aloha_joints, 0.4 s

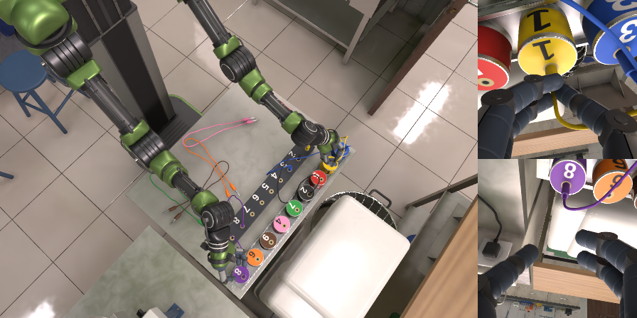R joints 4 43 67 -39 -67 -99, 838 -339 222, 53 -2 -85, -24 96 -17, 36, tips 0 -27 146, 12 26 147, -12 26 146. L joints -6 47 41 -53 -59 -73, 857 225 108, 53 2 -85, 24 95 18, 0, tips 0 7 145, 12 -3 145, -12 -9 148. Torso joints 622. Base. Camera 855 -362 1369, -21 26 -94, 76 65 1
[-0.106, 0.820, 0.721, -0.923, -1.037, -1.276, 0.00, 0.000, 0.007, 0.145, 0.012, -0.003, 0.145, -0.012, -0.009, 0.148, 0.076, 0.755, 1.173, -0.686, -1.176, -1.720, 0.29, 0.000, -0.027, 0.146, 0.012, 0.026, 0.147, -0.012, 0.026, 0.146, 0.622, 0.000, 0.000, 0.000]

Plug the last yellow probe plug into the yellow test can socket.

[-0.107, 0.819, 0.720, -0.926, -1.034, -1.269, 0.04, 0.000, 0.017, 0.145, 0.012, -0.016, 0.147, -0.012, -0.016, 0.146, 0.076, 0.753, 1.175, -0.686, -1.176, -1.720, 0.29, 0.000, -0.027, 0.146, 0.012, 0.026, 0.147, -0.012, 0.026, 0.147, 0.623, 0.000, 0.000, 0.000]
